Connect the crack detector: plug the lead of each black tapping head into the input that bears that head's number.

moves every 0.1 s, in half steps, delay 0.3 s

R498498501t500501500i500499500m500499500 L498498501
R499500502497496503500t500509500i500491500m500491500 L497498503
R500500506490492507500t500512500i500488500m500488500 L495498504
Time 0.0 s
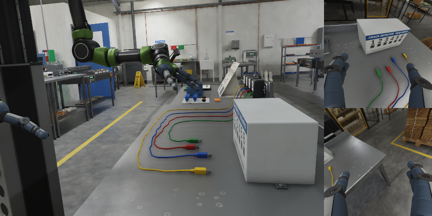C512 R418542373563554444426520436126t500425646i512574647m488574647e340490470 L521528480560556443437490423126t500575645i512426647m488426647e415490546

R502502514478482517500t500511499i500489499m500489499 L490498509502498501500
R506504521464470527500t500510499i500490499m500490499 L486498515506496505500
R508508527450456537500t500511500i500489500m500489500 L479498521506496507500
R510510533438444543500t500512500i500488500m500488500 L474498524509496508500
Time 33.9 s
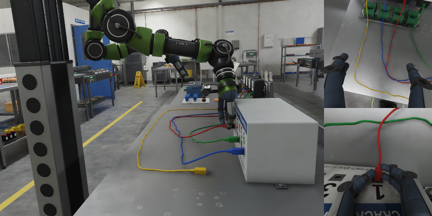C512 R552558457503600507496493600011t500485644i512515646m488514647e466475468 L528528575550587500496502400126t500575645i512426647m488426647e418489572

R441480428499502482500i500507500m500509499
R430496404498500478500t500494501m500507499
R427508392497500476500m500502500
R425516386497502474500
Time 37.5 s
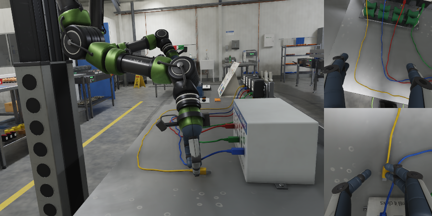C512 R518569404507600502501498600030t500476645i512523646m488523647e440487455 L528528575550587500496502400126t500575645i512426647m488426647e418489572

R499518502t500504500i500495500m500495500
R498510501t500504500m500495500
Rt500504500i500495500m500495500
Rt500504500i500495500m500495500
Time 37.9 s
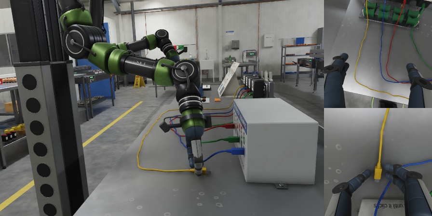C512 R519572406507600502501498600025t500478645i512520647m488520647e441486455 L528528575550587500496502400126t500575645i512426647m488426647e418489572

Rt500504500i500495500m500495500
Rt500504500i500495500m500495500
Rt500504500i500495500m500495500
Rt500499500i500498500m500499500
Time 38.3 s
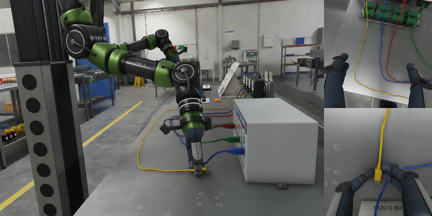C512 R519573406507600502501498600014t500483645i512515646m488514647e441486455 L528528575550587500496502400126t500575645i512426647m488426647e418489572

Rt500509497i500493498m500493497
Rt500518492i500486494m500486494
Rt500524488i500482491m500481491
R499500496i500482492
R493498483
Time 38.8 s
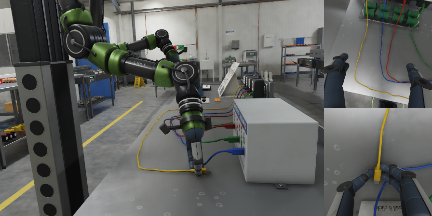C512 R519573406507600502501498600010t500485645i512512647m488512647e441486455 L528528575550587500496502400126t500575645i512426647m488426647e418489572

R487496468t500521490
R477492448
R471484438
R477462448
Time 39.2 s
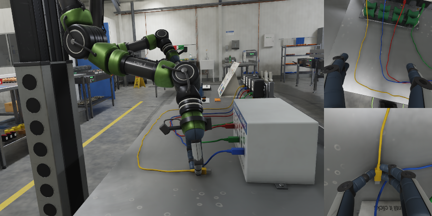C512 R519573405507600502502498600008t500487644i512512646m488512647e441486454 L528528575550587500496502400126t500575645i512426647m488426647e418489572

R485438469
R495414491
R502402508
R516416535500498500500
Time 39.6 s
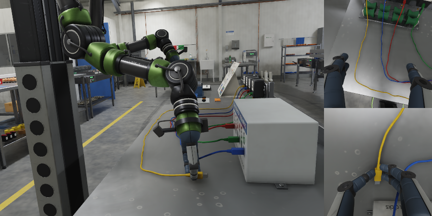C512 R515569396507600502502498600008t500487644i512512646m488512647e439487453 L528528575550587500496502400126t500575645i512426647m488426647e418489572

R534438559502498501500
R552468587
R566484604505496503500
R572494617
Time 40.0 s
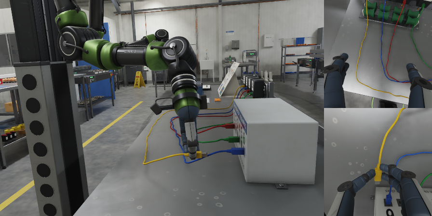C512 R516554398507600502501498600008t500487644i512512646m488512647e437487455 L528528575550587500496502400126t500575645i512426647m488426647e418489572

R572498619505496503500
R570502617
R567510609504496501500
R556526586
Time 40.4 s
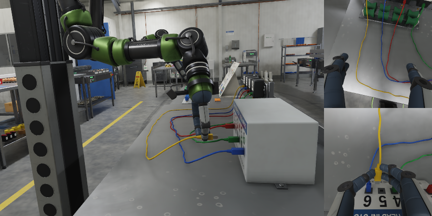C512 R528551416506600504499496600008t500487644i512512646m488512647e443486458 L528528575550587500496502400126t500575645i512426647m488426647e418489572

R547540559504498501500
R532536530
R522522510
hold
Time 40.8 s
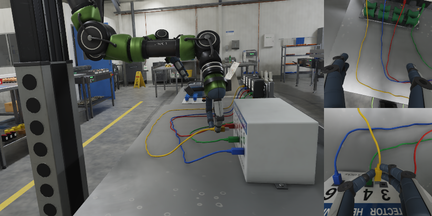C512 R539554433505600506497494600008t500487644i512512646m488512647e453482461 L528528575550587500496502400126t500575645i512426647m488426647e418489572

hold
hold
hold
R499498498500502500500
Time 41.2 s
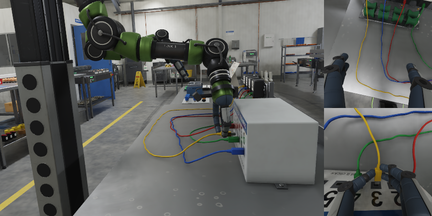C512 R543558436504600507497493600008t500487644i512512646m488512647e457481461 L528528575550587500496502400126t500575645i512426647m488426647e418489572

R503498497502504499500
R505498494504506499500
R507500496
R510500497
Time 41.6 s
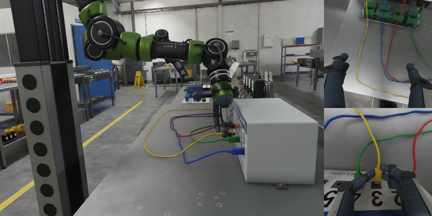C512 R543558435504600507498493600008t500487644i512512646m488512647e458480461 L528528575550587500496502400126t500575645i512426647m488426647e418489572

R512498497
R512496499
R514496498
R518498497
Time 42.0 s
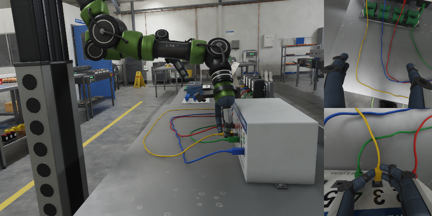C512 R545558435505600509500491600008t500487644i512512646m488512647e460479460 L528528575550587500496502400126t500575645i512426647m488426647e418489572

R520498496
R519498494
R522496496
R526496495
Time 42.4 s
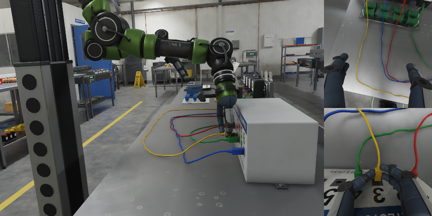C512 R546558435504600509500491600008t500487644i512512646m488512647e462477459 L528528575550586499496502400126t500575645i512426647m488426647e418489572

R529496494
R534496494
R502502499500500500500
hold
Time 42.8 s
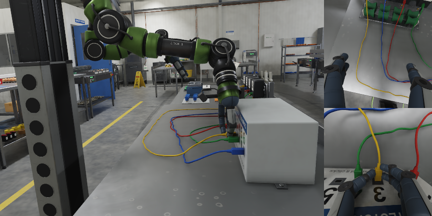C512 R547559434503600509500491600008t500487644i512512647m488513647e465476459 L527527575550586499496502400126t500575645i512426647m488426647e418489572

hold
hold
hold
hold
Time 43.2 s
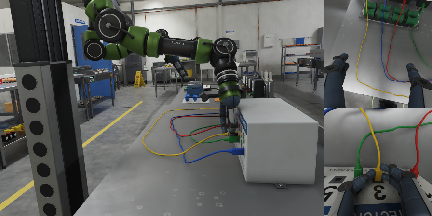C512 R548558434503600509500491600008t500487644i512512647m488513647e464476459 L528528575550587500496502400126t500575645i512426647m488426647e418489572

R494502502
R490502501
hold
hold
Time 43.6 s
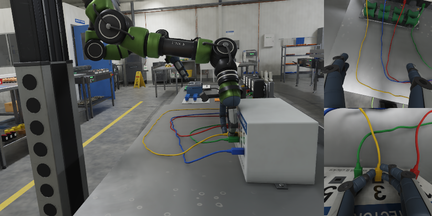C512 R548558434503600509500491600008t500487644i512512647m488513647e464477459 L528528575550587500496502400126t500575645i512426647m488426647e418489572

hold
Rt500520490i500483492m500481492
R492502502t500514494i500488495m500487495
Rt500501499i500499498m500498498
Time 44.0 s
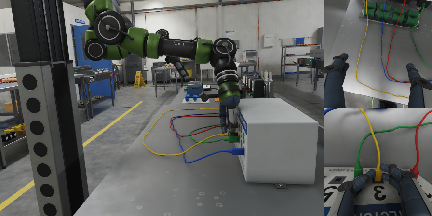C512 R548558434504600509500491600008t500487644i512512646m488513647e463477459 L528528575550587500496502400126t500575645i512426647m488426647e418489572

R490498501t500495501i500505500m500504500
R482482501500500500500t500485501i500515500m500514500
R470462503499500496500t500475501i500526500m500525500
R445448506497502484500t500472500i500527500m500528499
R417446510495502474500t500474500i500526500m500527500
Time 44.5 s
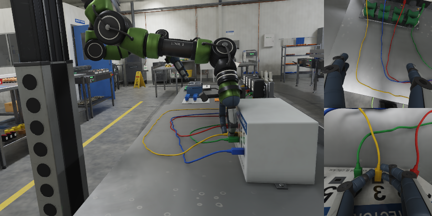C512 R547558435503600509500491600014t500484645i512515646m488515647e462478460 L528528575550587500496502400126t500575645i512426647m488426647e417489572

R391448511492504465500t500473499i500525500m500525500
R374448512490504459500t500475500i500526500m500525500
R368452511492504457500
R376456511492504459500t500492500
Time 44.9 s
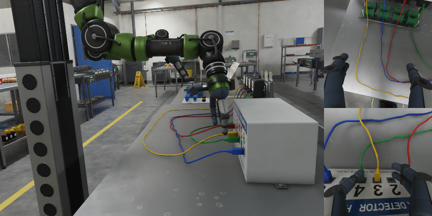C512 R538550436513599507500493600078t500452646i512546647m488547647e441487463 L528528575550587500496502400126t500575645i512426647m488426647e417489572

R402464508494504466500
R431474506495502476500
R463486502
R484494501498500494500
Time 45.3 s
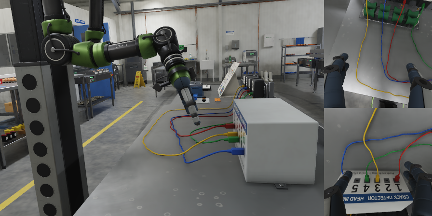C512 R516542438537593501502499600119t500431646i512568647m488567647e408490468 L528528575550587500496502400126t500575645i512426647m488426647e418489572

R496498501
hold
hold
hold
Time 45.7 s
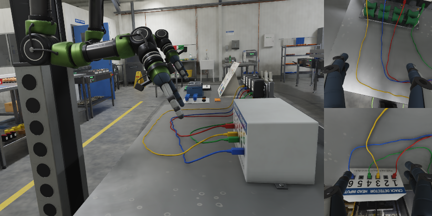C512 R510539438544590499503500600120t500431646i512568647m488568647e400489469 L528528575550587500496502400126t500575645i512426647m488426647e418489572

hold
hold
hold
hold
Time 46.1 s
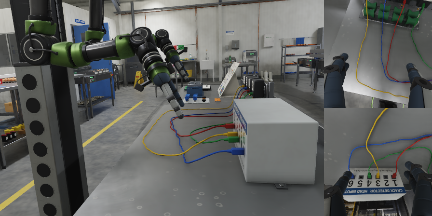C512 R510539438545590499503500600120t500431646i512568647m488568647e400489469 L528528575550587500496502400126t500575645i512426647m488426647e418489572

hold
hold
hold
hold
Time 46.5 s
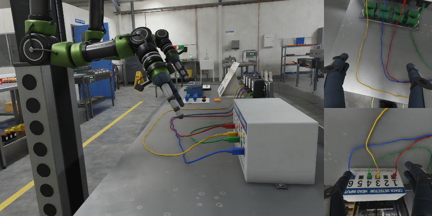C512 R510539438544590499503500600120t500431646i512568647m488568647e400490469 L528528575550587500496502400126t500575645i512426647m488426647e418489572

hold
hold
hold
hold
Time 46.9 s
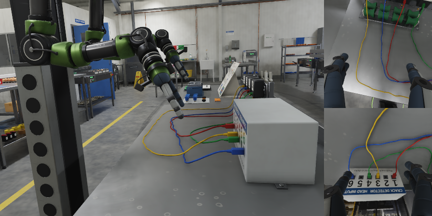C512 R510539438544590499503500600120t500431646i512568647m488568647e400490469 L528528575550587500496502400126t500575645i512426647m488426647e418489572

done
